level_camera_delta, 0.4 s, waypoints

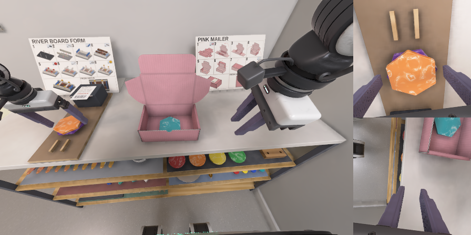R 178 258 221, -1 96 28, -4 -28 96, 32. L -460 371 332, -3 97 24, -99 0 -14, 125. Base. Camera 420, 0 72 70, 100 0 0

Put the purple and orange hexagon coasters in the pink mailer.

R500500500 L499511503500500500500 B500500500
